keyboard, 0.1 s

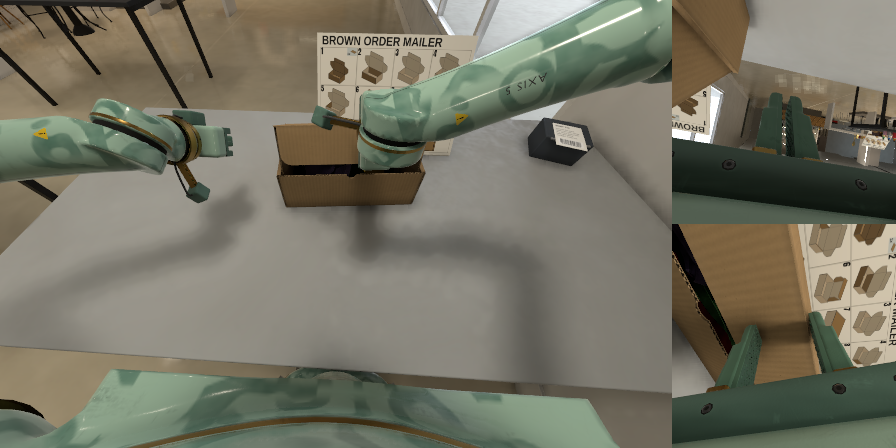R 60 274 397, -3 60 80, -1 -80 60, 47. L -235 292 405, 7 58 81, -100 1 8, 6. Base. Head 3 56. Camera 475, 0 83 56, 100 0 0

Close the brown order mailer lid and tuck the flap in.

R> f3 s1 x1 L> a2 r4 w2 k3 x1
